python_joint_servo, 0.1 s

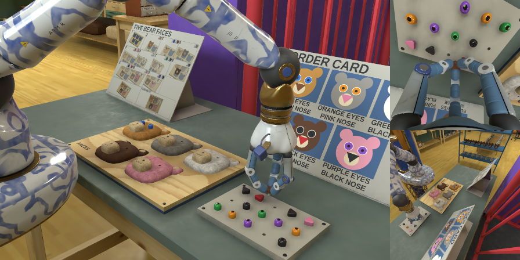R joints 52 49 15 80 -15 53 -113, 464 -376 57, 0 -1 -100, 18 98 -1, 9, tips 0 -12 146, 11 6 145, -10 6 146. Torso joints 580. Base. Camera -158 -793 488, 64 66 -38, 72 -69 0
arm.servo_j([0.914, 0.848, 0.266, 1.403, -0.258, 0.918, -1.972])
arm.gripper.move(0.009)
arm.move_thumb(0.000, -0.012, 0.146)
arm.move_index(0.011, 0.006, 0.145)
arm.move_middle(-0.010, 0.006, 0.146)
torso.move(0.580)
base.move(0.000, 0.000, 0.000)

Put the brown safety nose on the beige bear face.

arm.servo_j([0.853, 0.751, 0.268, 1.556, -0.248, 0.863, -1.870])
arm.gripper.move(0.000)
arm.move_thumb(0.000, 0.001, 0.139)
arm.move_index(-0.006, -0.003, 0.134)
arm.move_middle(0.007, -0.004, 0.134)
